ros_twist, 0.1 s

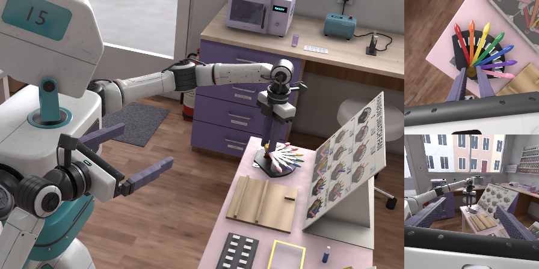R 326 -83 350, 39 92 -7, 91 -40 -12, 128. L 548 492 55, 0 0 -100, 74 -68 0, 25. Base. Camera 625 -940 963, -17 83 -53, 96 26 9

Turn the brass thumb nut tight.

right_twist: {linear: {x: 0.000, y: 0.000, z: 0.000}, angular: {x: 0.00, y: 0.00, z: 0.00}}
right_gripper: {position: 0.128}
left_twist: {linear: {x: -0.003, y: 0.001, z: -0.001}, angular: {x: 0.00, y: 0.00, z: -1.99}}
left_gripper: {position: 0.000}
cmd_vel: {linear: {x: 0.000, y: 0.000}, angular: {z: 0.00}}
